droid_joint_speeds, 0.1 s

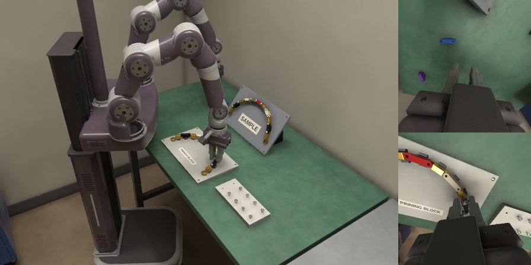R joints -7 23 33 108 -1 15 -52, 378 -151 898, 0 0 -100, 86 -50 0, 22. L joints 16 15 34 102 0 29 -69, 393 286 955, 0 0 -100, -80 -60 0, 26. Torso joints 745. Base. Camera 267 -1169 1753, 4 81 -59, 100 -4 1

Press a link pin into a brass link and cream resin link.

[0.02, -0.04, -0.02, 0.02, 0.00, 0.03, -0.02, 0.77, 0.00, 0.00, 0.00, 0.00, 0.00, 0.00, 0.00, 0.72, 0.000, 0.000, 0.000, 0.00]
